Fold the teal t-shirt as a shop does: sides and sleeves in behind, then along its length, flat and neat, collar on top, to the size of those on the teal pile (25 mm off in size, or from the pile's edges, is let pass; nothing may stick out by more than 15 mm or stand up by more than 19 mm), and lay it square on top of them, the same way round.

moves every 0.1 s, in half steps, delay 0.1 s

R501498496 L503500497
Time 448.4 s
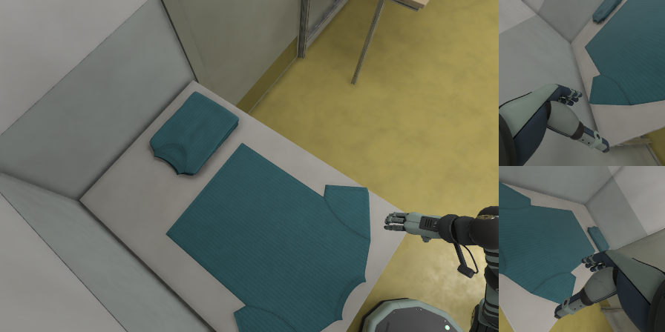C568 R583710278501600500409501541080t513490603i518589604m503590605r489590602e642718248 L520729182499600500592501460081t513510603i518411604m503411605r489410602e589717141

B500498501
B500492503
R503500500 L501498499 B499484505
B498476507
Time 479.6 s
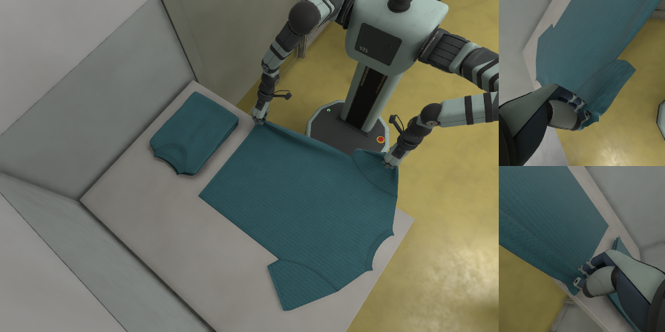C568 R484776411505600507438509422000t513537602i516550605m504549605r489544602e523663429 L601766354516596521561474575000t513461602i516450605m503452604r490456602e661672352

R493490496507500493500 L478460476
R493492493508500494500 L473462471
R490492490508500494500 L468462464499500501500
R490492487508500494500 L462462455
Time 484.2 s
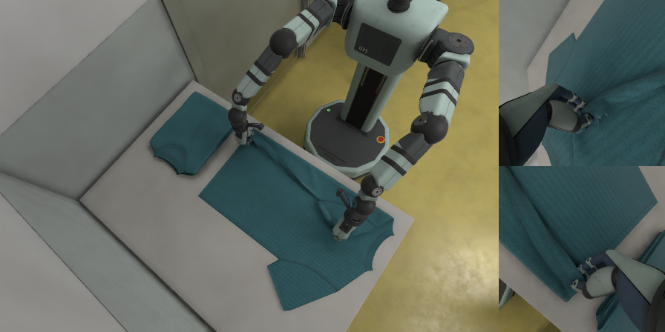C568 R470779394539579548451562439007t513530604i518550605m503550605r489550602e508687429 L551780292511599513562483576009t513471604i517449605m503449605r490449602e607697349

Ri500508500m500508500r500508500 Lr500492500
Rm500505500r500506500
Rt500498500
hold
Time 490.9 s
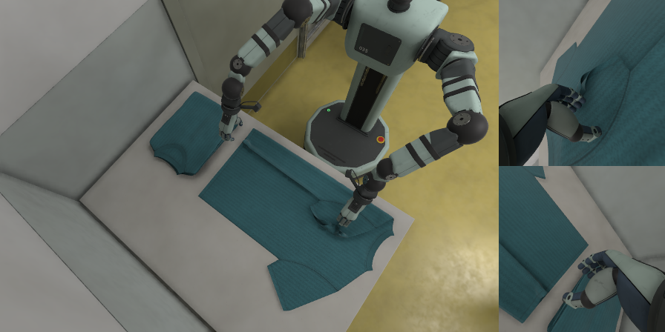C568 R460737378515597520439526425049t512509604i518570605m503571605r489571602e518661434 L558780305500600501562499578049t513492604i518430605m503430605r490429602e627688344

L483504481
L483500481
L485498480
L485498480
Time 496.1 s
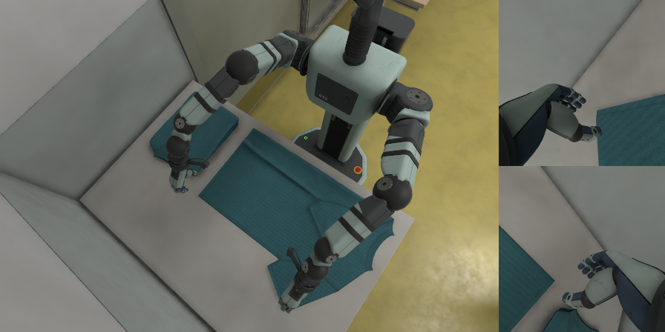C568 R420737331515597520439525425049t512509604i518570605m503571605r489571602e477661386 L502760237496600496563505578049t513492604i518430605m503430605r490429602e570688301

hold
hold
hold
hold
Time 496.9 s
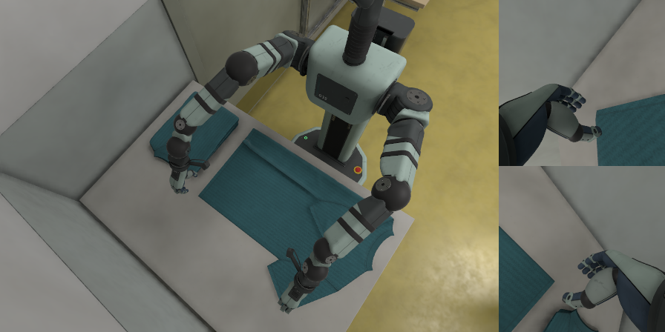C568 R420739331515597520439525424049t512509604i518570605m503571605r489571602e477661385 L502762237497600497563505578049t513492604i518430605m503430605r490429602e570689301

R507528510494500506500 L503512500501500499500
R509536511493500507500 L504516499501500499500
R509544511492502506500 L504518499501500499500
R510552510489500506500 L504524499503500497500
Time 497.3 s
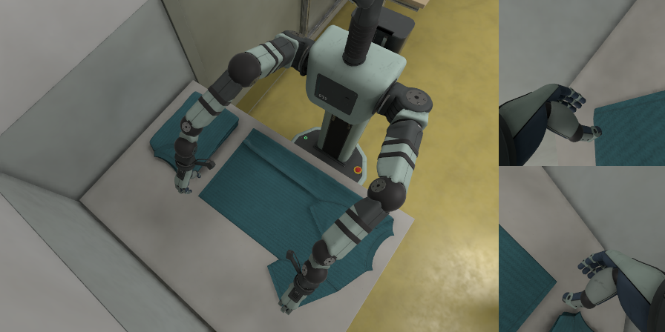C568 R421746332511598515438518423049t512509604i518570605m503571605r489571602e479661384 L502765236498600498563503578049t513492604i518430605m503430605r490429602e568692301

R512558511490500507500 L503526497
R510562513492502506500 L503528500501500499500
R510566513492500506500 L506530500
R507564510490500507500 L504530501
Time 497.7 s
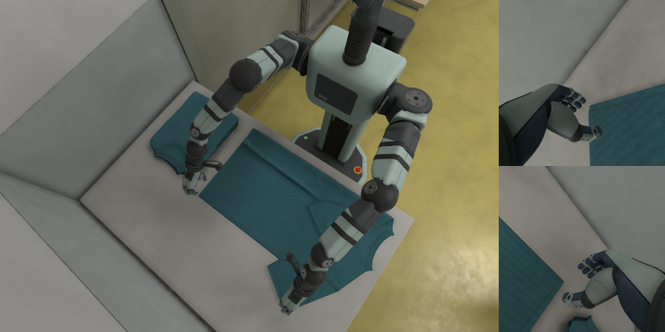C568 R423760334506599508437510423049t512509604i518570605m503571605r489571602e480664381 L503771235500600500563500578049t513492604i518430605m503430605r490429602e565697302

R507562510492500506500 L504528501
R506556508493500504500 L504526501
R504550507496500504500 L504522504
R504544507497500503500 L504518504
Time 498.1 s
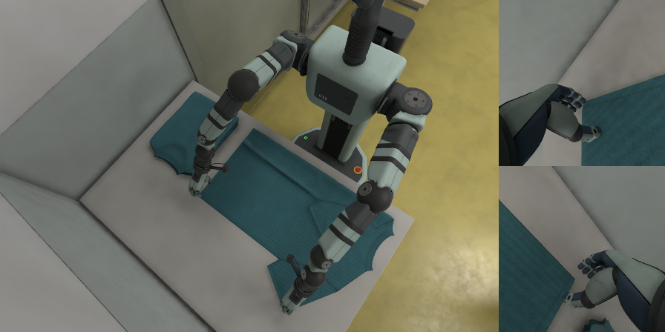C568 R423773335502600502437503422049t512509604i518570605m503571605r489571602e477671379 L503778234500600500563500578049t513492604i518430605m503430605r490429602e564703303

R504538504496500501500 L504516504
R503530503496500501500 L503514503
R503524503497500503500 L503510503
R501514504 L503504506
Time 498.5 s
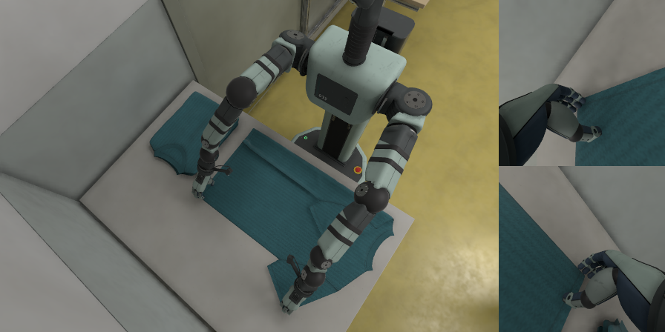C568 R424781336501600500437500422049t512509604i518570605m503571605r489571602e475677377 L503782234500600500563500578049t513492604i518430605m503430605r490429602e563706303

hold
L504498504500500500500
hold
hold
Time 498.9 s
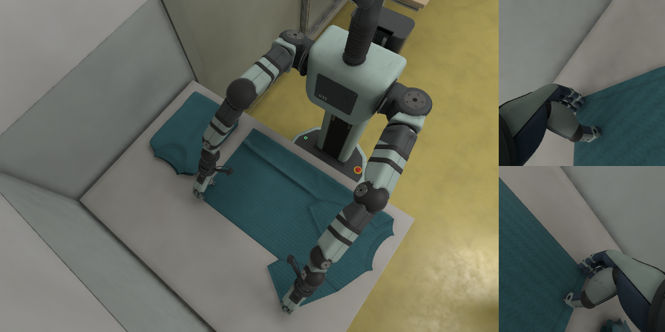C568 R424783336500600500437500422049t512509604i518570605m503571605r489571602e475679377 L503782234500600500563500578049t513492604i518430605m503430605r490429602e563707304

R501498501
hold
hold
L504496507
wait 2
L501498504
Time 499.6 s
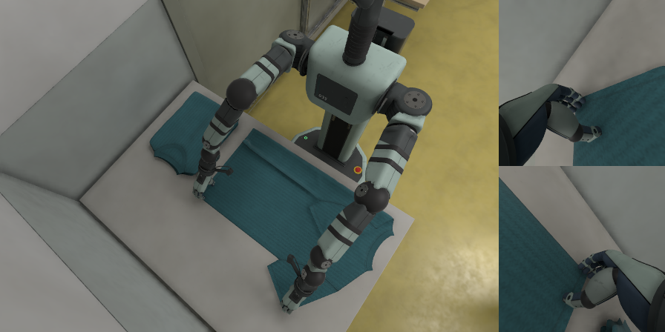C568 R424782336500600500437500422049t512509604i518570605m503571605r489571602e475679377 L504782235500600500563500578049t513492604i518430605m503430605r490429602e563707303

hold
R501500501
R501502501 L504502504
R501504501 L504504504
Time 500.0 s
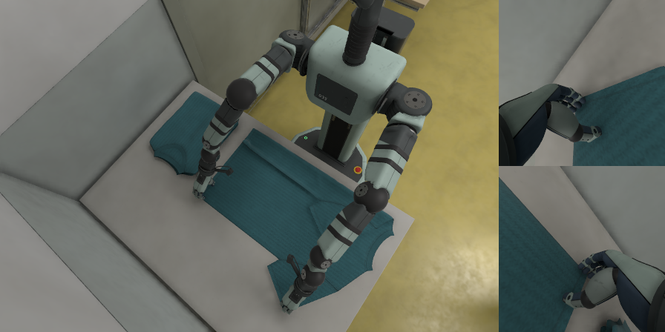C568 R424783336500600500437500422049t512509604i518570605m503571605r489571602e475679377 L503782235500600500563500578049t513492604i518430605m503430605r490429602e563707303

R501506501 L504504504
R500506503 L503506506
R500506503 L503506506i500499500
R501506501 L504508504
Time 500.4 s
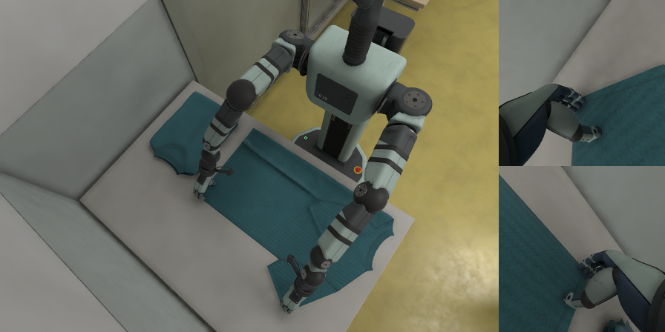C568 R424784336500600500437500422049t512509604i518570605m503571605r489571602e475680377 L503783234499600499563501578049t513492604i518430605m503430605r490429602e563708304

R501508501
hold
Rt501499500 Lm501499500
R501506501t501499501
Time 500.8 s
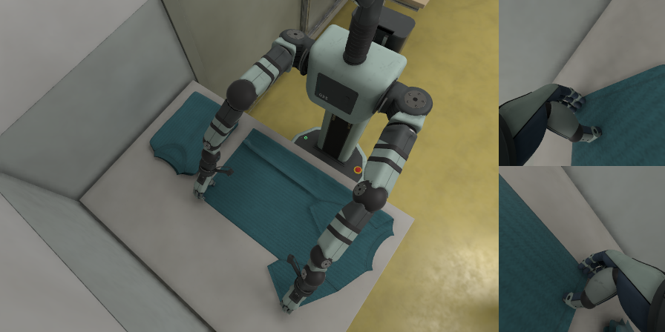C568 R424784336500600500437499422049t512508604i518570605m503570605r489571602e474680377 L503783234499600499563501578050t513492604i518430605m503430605r490429602e562709304

L503508506
hold
Rm500501501 Lt499500500m500498500
hold
Li500499500
Lm499499501
Rt500502500i500498500m500498500r500498500 Lt500499500r500502500
R504506504t500507500i500495500r500495500 L506506508t500492500i500504500m500502500r500505500
R507506507t501517498i500490499m500495499r500494500 L507508510t501482498i500510499m500505499r500505500
